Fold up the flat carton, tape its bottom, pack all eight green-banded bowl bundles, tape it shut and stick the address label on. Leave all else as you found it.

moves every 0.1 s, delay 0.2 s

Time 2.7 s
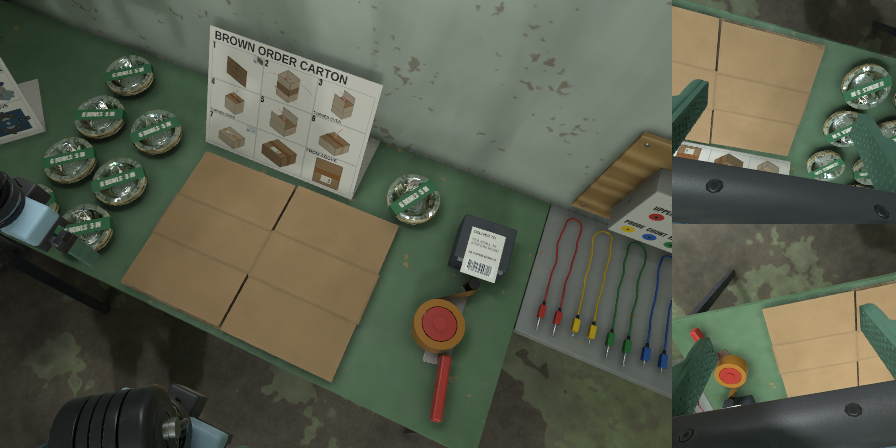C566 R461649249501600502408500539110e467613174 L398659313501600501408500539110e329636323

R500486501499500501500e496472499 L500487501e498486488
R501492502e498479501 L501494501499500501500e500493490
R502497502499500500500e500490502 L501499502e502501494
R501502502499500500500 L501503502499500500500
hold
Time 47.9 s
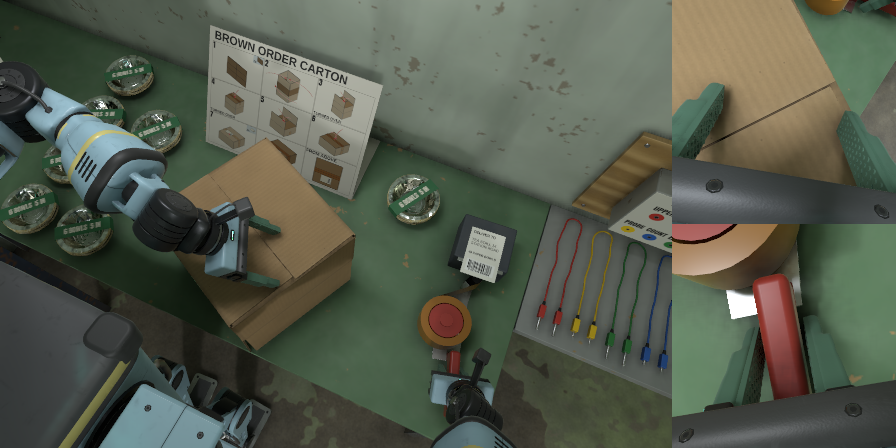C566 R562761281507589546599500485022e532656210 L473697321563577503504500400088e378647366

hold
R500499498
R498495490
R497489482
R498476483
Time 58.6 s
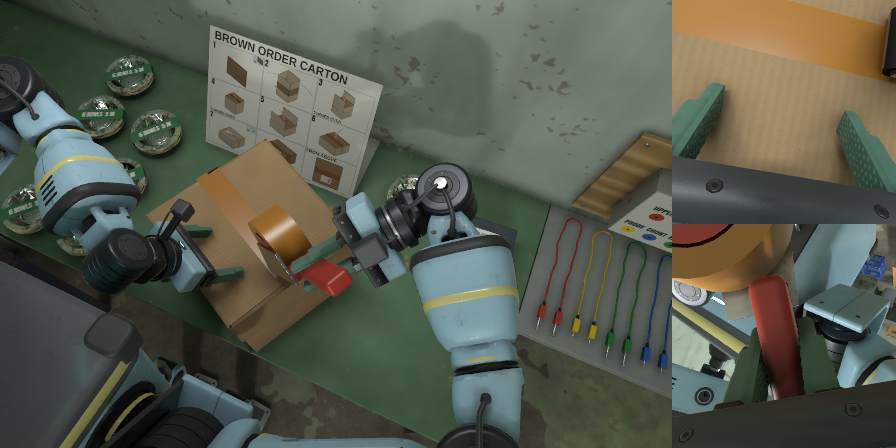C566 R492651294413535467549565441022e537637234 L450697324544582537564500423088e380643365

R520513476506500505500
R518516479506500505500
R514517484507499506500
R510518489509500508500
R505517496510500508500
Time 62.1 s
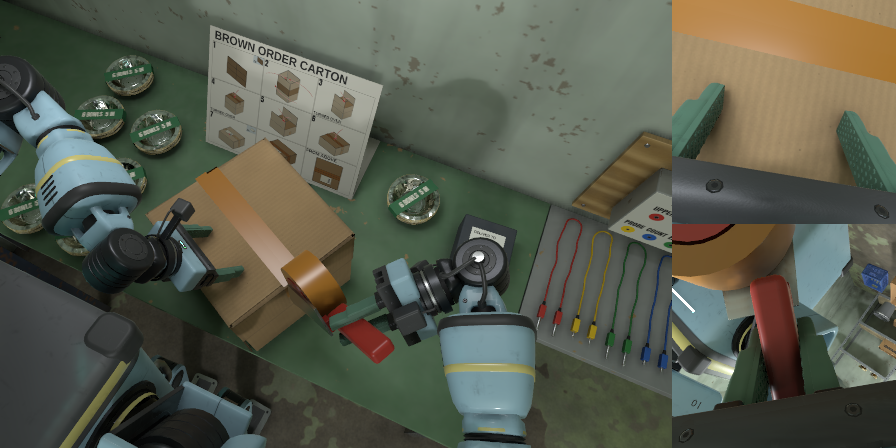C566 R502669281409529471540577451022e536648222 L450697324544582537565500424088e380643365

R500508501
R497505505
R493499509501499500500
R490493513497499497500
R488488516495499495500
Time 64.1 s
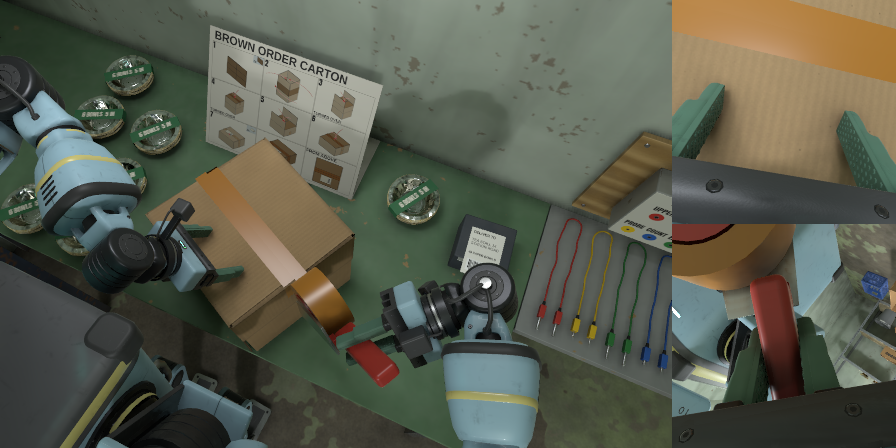C566 R504673275409533474542574447022e534651215 L449697324544582537565500424088e380643365

R503502495 L496494505499500500500
R503503494503500502500 L497492504
R504503494503501502500 L497492503499500500500
R504503494503501501500 L497492503
R504503494503500501500 L497493503
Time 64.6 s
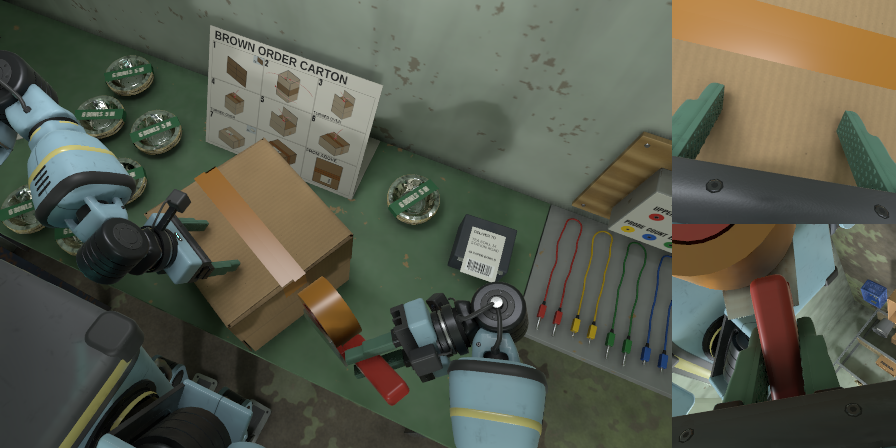C566 R507675272409533476541577451022e533653212 L448694326543583536565499424088e376641366

R504504494503500502500e499500495 L497493504
R504504495503501502500e499498495 L497492504
R505504495505501500500e498493495 L496491505498499500500e496496500
R512512494509502492500e496494490 L489491515489495501500
R519519494515503483500e492495483 L481491527480491502500
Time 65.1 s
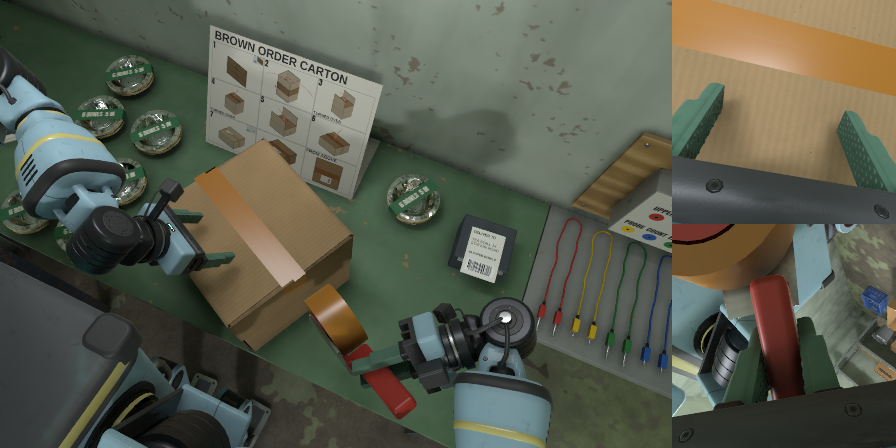C566 R509677269408533479540579454022e532653209 L446689328543583535565498424088e373638367

R521518498518503476500e490495480 L477491532476489502500
R519519503516503475500 L477498530474489503500
R519518505515503476500 L479499530474488503500
R520517506515504477500 L481499529474488503500
R520517506515504476500 L481499529474488503500
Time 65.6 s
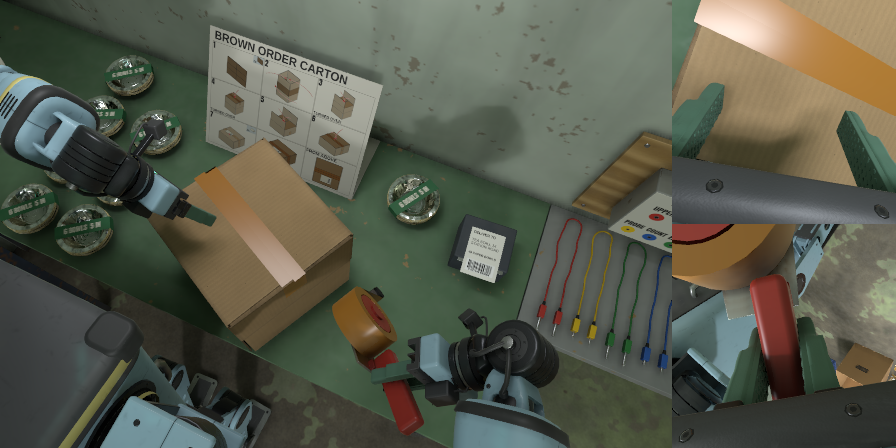C566 R519688268429570497568567470022e527651200 L435686344536593504579472445088e348647375

R521519505515504476500 L480498529474488502500
R522522505515503476500 L481499528474488502500
R524526505515503476500e482506478 L484502526474489503500
R527534504515504476500e481507479 L489506523474489503500
R530542504514504477500e482506481 L492510520474488503500
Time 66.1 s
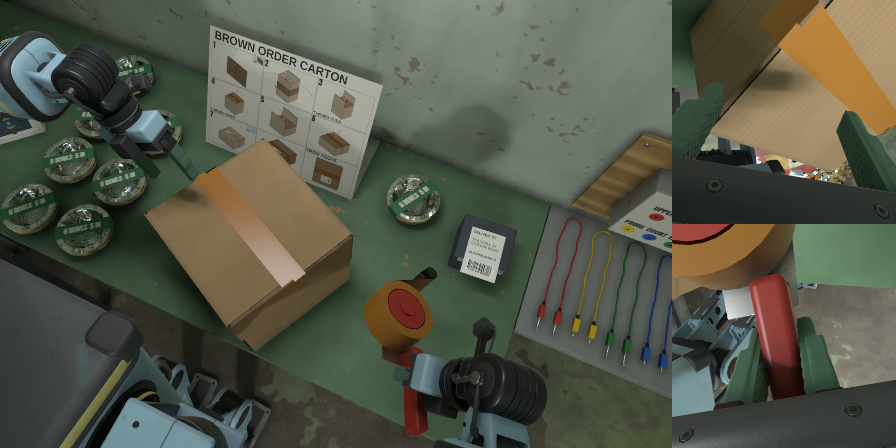C566 R531699271467592522590537478022e519652188 L425686358535588467589458481088e331657375

R530550501512503481500e487504487 L496515515475488503500
R529556500510502485500e494505495 L500520512475488503500
R529558499509502488500e501504502 L505523508474488502500
R527559498507502489500e506506507 L508529505474489503500
R522556498506502491500e510506511 L511531503475489503500
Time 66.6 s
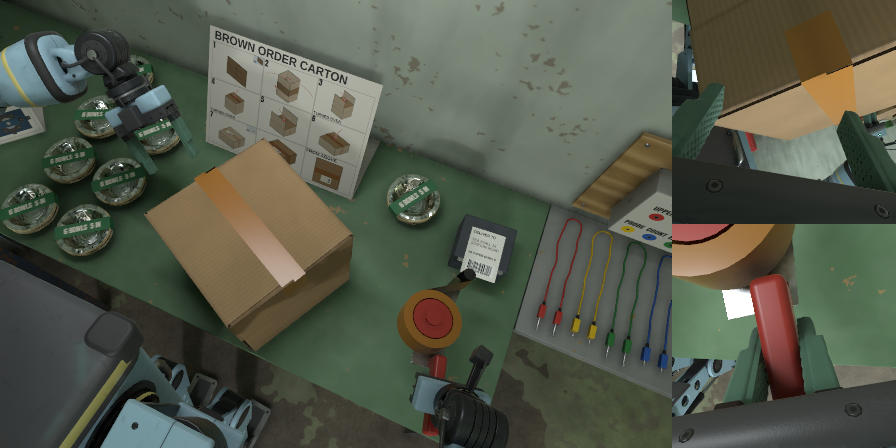C566 R548727272500592540597510477022e515655183 L423695366543565438590463522088e329669373

R515554499505501494500e515503517 L513534502474488503500
R508550499503500497500e520497524 L514536502474488502500
R502545498e524494532 L514536502474488502500
R499533499e519494527 L514534503475488502500
R498521499501501500500 L513532503476489503500
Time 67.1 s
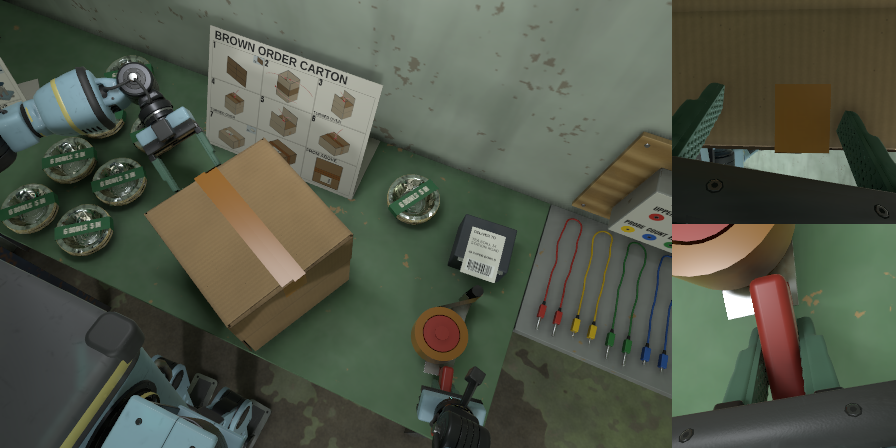C566 R555755271510589545597501477022e524654195 L430713368556533424583485554088e336686368

R499509500 L508521501485493502500
R499502500 L503507500
hold
hold
hold
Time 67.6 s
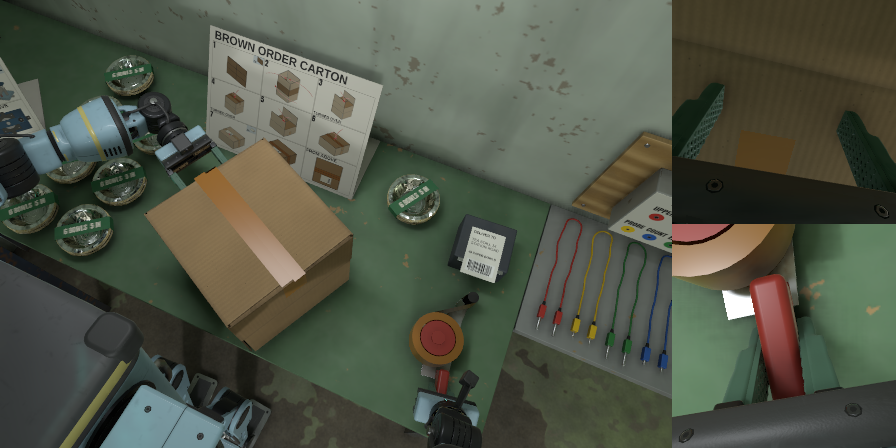C566 R555761271511589545597501476022e528654200 L434721368563517425576501564088e341693364

hold
R498499501502500500500
R497498501
hold
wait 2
R499500501500500499540 L500500500499500500522
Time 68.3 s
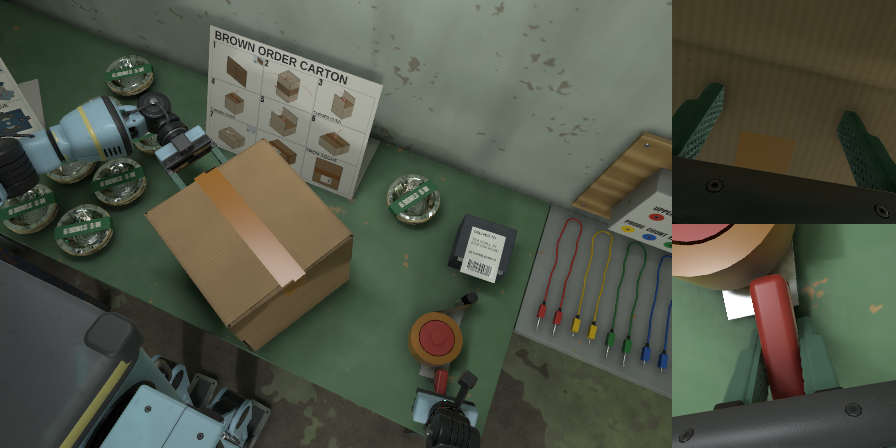C566 R555761271510589545597501476022e527654200 L434722368563517425576501564088e340693364

R499500501500500499540 L500500500499500499500
R499499500501500500540 L500501499
R499496498501500501540 L500501499499500499500
R498474495500500501540
R493451492499502502540 L500500500
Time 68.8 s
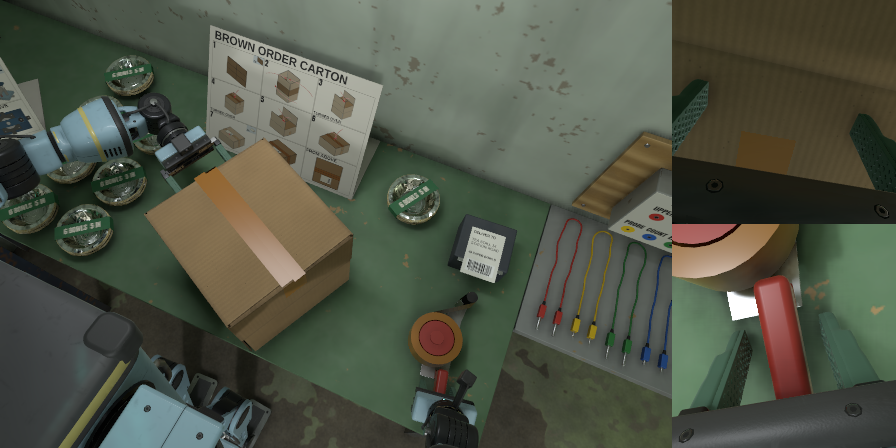C566 R554760271511588545597500476068e527654199 L434722368563516424577501564110e341694363

R477447497496509509528 L499500500499500499500
R459457504493515517500
R449471511491520523500 L500501500499500499500
R445479514490522526500e504501506
R445484517490522528500e510504513 L501501499
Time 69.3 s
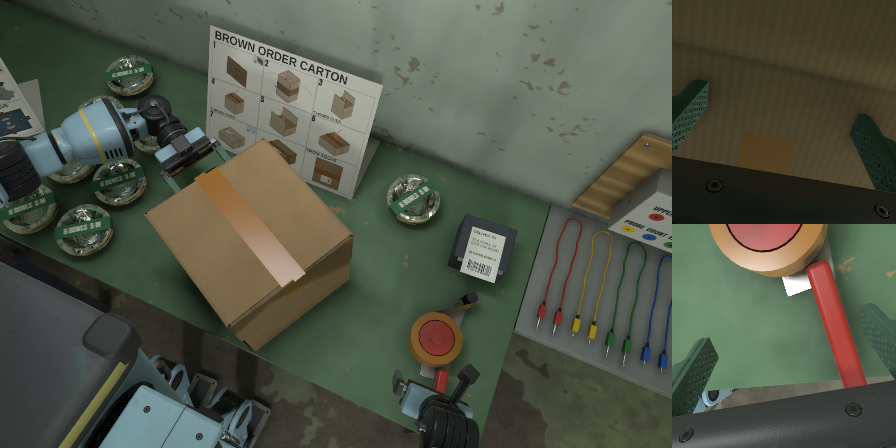C566 R539737271499593537588518456110e519649187 L434722368564514424576501564110e341694363

R448485518490521529500e513505516 L500501499499500499500
R455487520491519531500e515505519
R461490520492518533500e515506521
R467492521494517534500 L500502500499500500500
R472491522495515533500 L500499501499500499500
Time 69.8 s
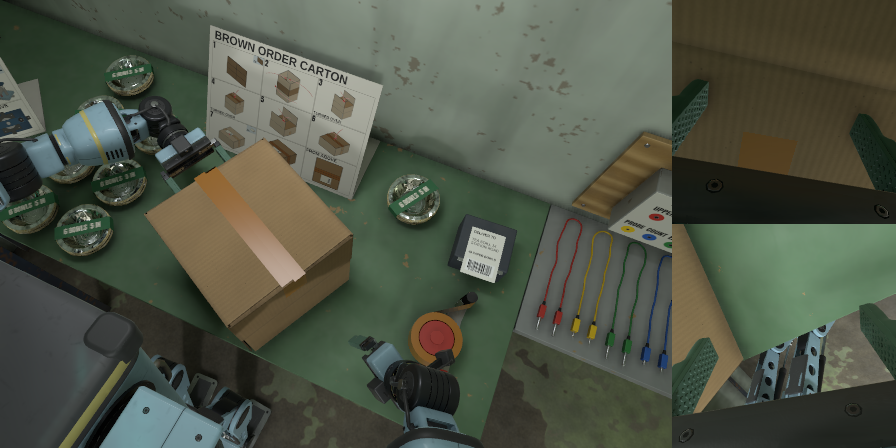C566 R514730281461587529546546424110e525651196 L434723368564512424577501564110e341696363

R475493521495515533500
R477493522496516533500 L500500500499499499500
R479493520496516533500
R480493518496517532500 L500501499500500499500
R482493517495518531500
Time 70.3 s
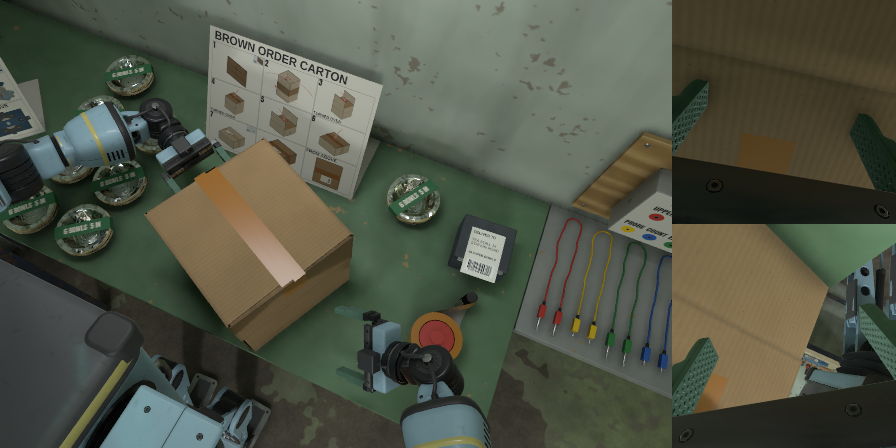C566 R500726293426554540491551414110e531654207 L434723368565510424576501565110e341696362

R483495516495519531500 L500500500499500499500
R484496515494520531500 L500500500
R485496514494521530500 L500501500499500499500
R487496514494521530500 L500501500499500499500
R488497514494519528500 L500501499499500499500
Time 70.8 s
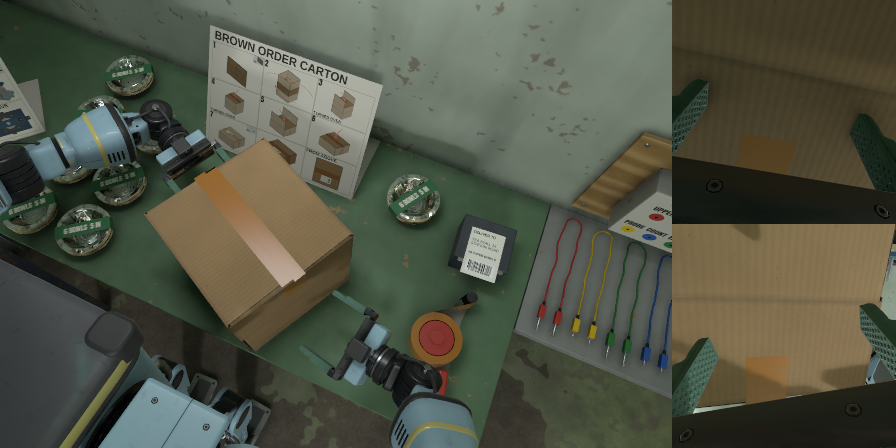C566 R491724301425515564440522423110e534658215 L434723368565508424576500565110e342697362

R487499516496512518500 L502502497497500497500
R485500518 L504504494494500496500
R487500517 L507504491495500497500
R490499513 L509500490
R492499509 L508499491
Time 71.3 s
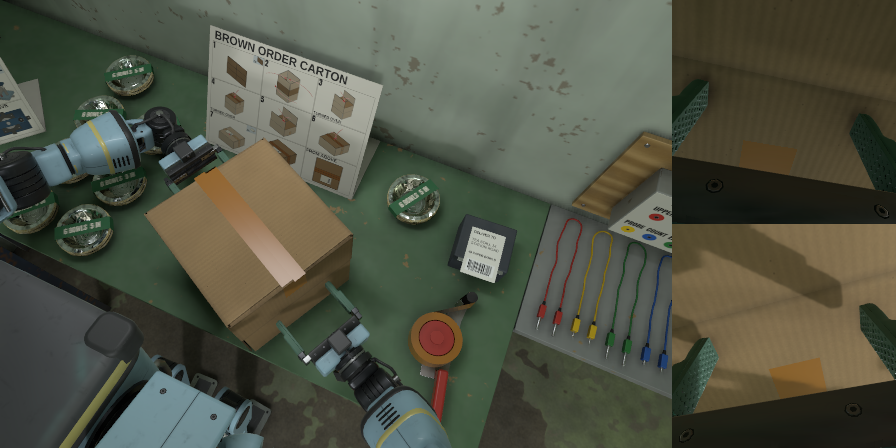C566 R484724309435500576424499435110e536663223 L435724365565500424576500565110e345700360

R491499507 L508500491
R491499507
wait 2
R492494508502498499500 L509494492501499498500
R492488509503498497500 L508488493503498496500
R492481511506497494500 L507482494505498493500
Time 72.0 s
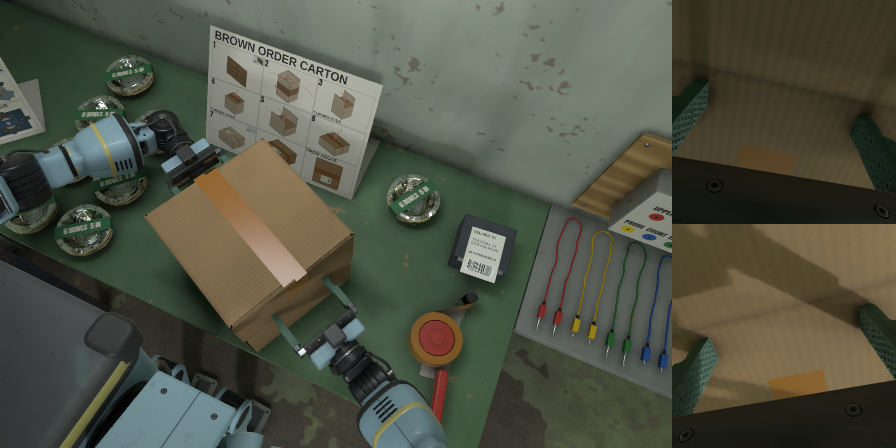C566 R483724311437501577423500437110e536663223 L436724364564500423577500564110e344700360

R492478512508496492500 L506480494507497491500
R493477513510495490500 L506479494509496488500
R492477515512495488500 L505479495511496486500
R491479515515495485500 L503480495513496484500
R491481515517494484500 L502482494515495482500
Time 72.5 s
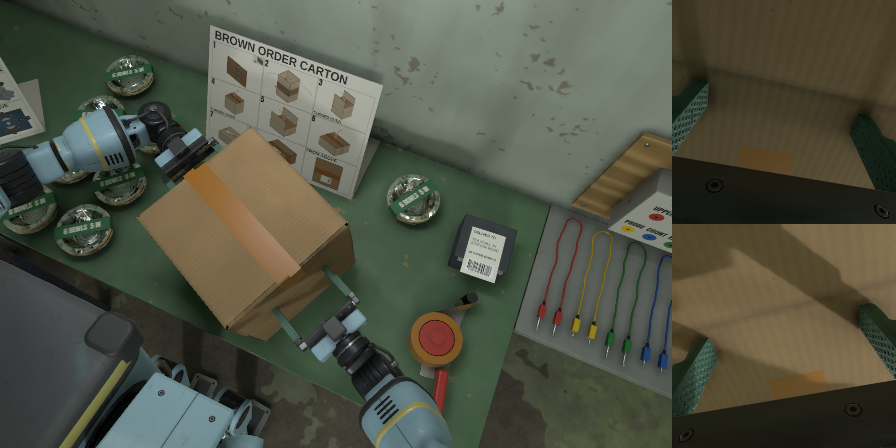C566 R484715314434501575426519435110e535660220 L435715366567501426573481565110e338698361

R490484514518494483500 L501486493516495481500
R488488514518494482500 L500489492517495481500
R487492513519494482500 L499493491518495481500
R487497513520493482500 L498497491518495481500
R486502512520493483500 L498502491518495481500
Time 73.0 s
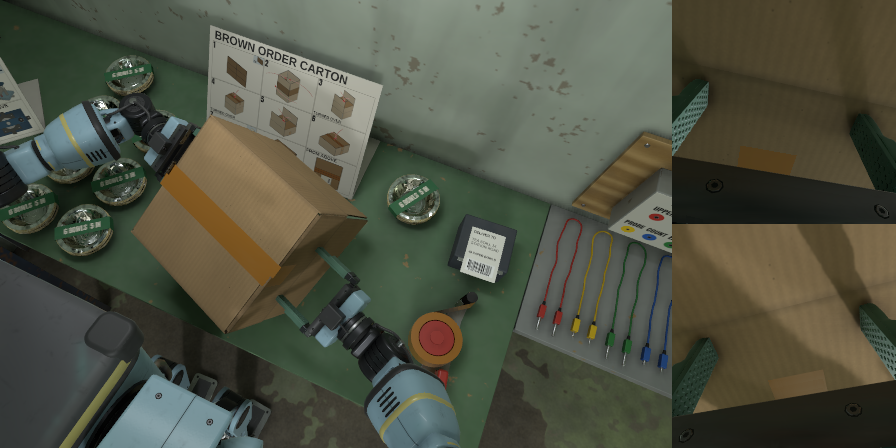C566 R483708319429501570443559442110e536660222 L430708367572501431556441558110e329700359

R485506512520494483500 L497507490518495481500
R484510512520494483500 L497511490519495482500
R484514512520494484500 L497515491519495482500
R484519512520495484500 L498520492519496482500
R483523511521496485500 L499523493519497483500
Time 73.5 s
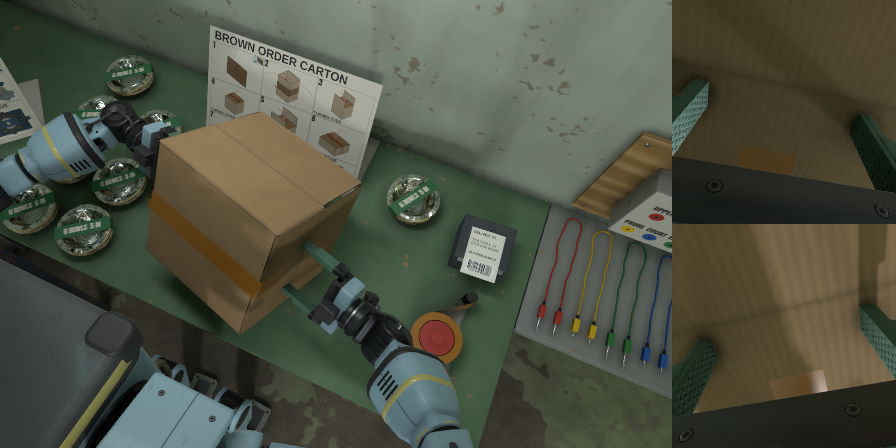C566 R481712323423500564472590466110e537664230 L424712367578502438528410533110e321705353

R483525510521497485500 L501525495519499483500
R482522510521498485500e497519521 L502523497520500483500
R483505511521499485500e499510514 L502507498520500483500
R482488512521498485500 L502490498519500483500
R482482512521497484500 L501483498520501483500
